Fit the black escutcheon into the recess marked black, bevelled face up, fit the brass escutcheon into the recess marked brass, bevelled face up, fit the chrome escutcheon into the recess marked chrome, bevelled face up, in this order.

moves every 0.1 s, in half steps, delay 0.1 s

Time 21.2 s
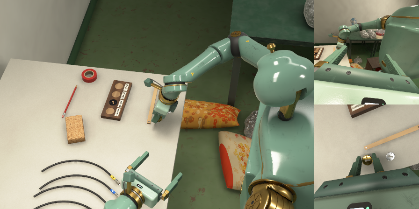C550 R494883554469595510530500595031e570827593 L504823462559508581581504441110e519847372

R426492570505516508500
R425496568504516509500e470492487
R427498569504516509500e468492483
R424500569504514509500
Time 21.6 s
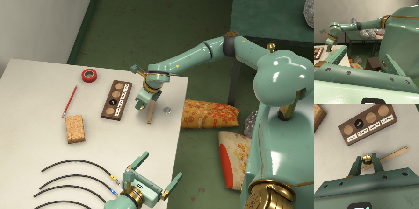C550 R477882570465592517542499591031e563825590 L504823462559508581581504441110e519847372

R427506569504514509500e460496474
R433516563504514509500e459496471
R443522554504514509500e463504469
R459522538503512506500
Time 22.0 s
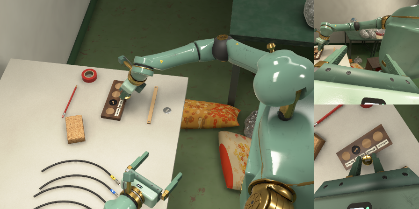C550 R464884582463590521550500586031e557824585 L504823462559508581581504441110e519847372

R477520524502508504500
R489512510502504504500
hold
hold
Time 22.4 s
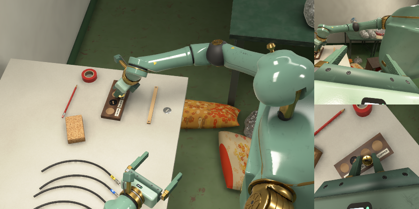C550 R459887587462589525555500584031e552826581 L504823462559508581581504441110e519847372

hold
hold
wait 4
R490500506
R482502510
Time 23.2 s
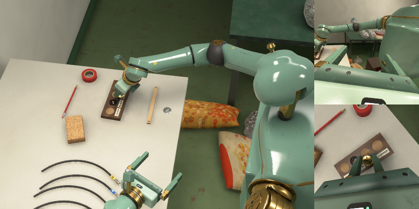C550 R459887587461589525555500584031e552826581 L504823462559508581581504441110e519847372

R477504512
R480506511
R487508506
R496508502
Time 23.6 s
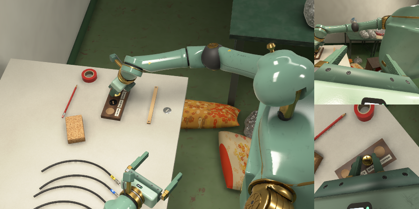C550 R454888589462589525555501584031e548826577 L504823462559508581581504441110e519847372

R502506501
R503502499
R504500498
R504500498
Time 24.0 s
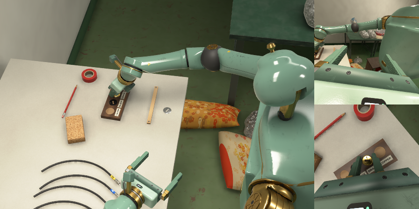C550 R454890589461589525555500584031e547827576 L504823462559508581581504441110e519847372

R504502500
hold
R503504499
hold
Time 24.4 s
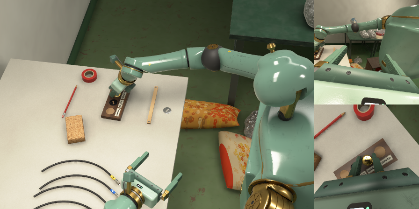C550 R455890589461589525555500584031e548827576 L504823462559508581581504441110e520847372

hold
R503504499498500499510
R503504499498500499505
hold
hold
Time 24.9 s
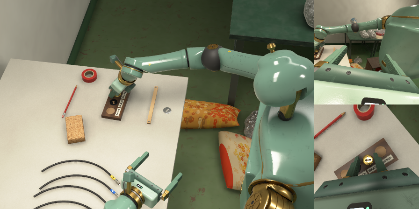C550 R455890589461589525555500584036e548827576 L504823462559508581581504441110e520847372

R500504500
hold
R500504500500500500500
hold
